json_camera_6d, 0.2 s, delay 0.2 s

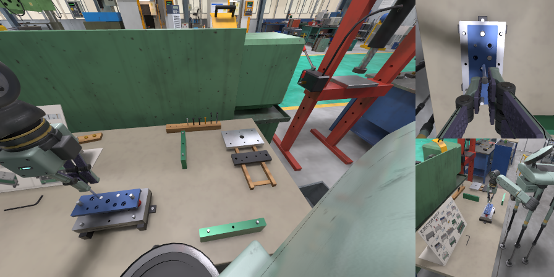R -299 106 335, 0 73 69, -15 -68 72, 8. Base. Camera 504, 0 -74 -67
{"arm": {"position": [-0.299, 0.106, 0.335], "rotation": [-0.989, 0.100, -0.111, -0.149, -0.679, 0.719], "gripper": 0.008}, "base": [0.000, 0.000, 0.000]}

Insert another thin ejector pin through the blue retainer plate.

{"arm": {"position": [-0.305, 0.127, 0.329], "rotation": [-0.989, 0.100, -0.109, -0.148, -0.673, 0.725], "gripper": 0.006}, "base": [0.000, 0.000, 0.000]}
